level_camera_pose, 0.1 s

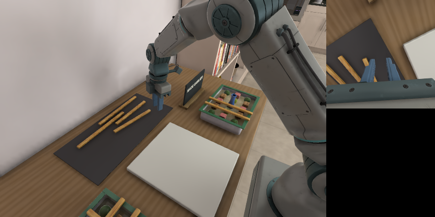R -2 470 620, 1 100 0, 55 0 -83, 24. Base. Camera 537, 3 62 79, 100 -4 0
R499617405501600500555500417024 B500500500

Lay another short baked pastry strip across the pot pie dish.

R488620405499600500568500426024
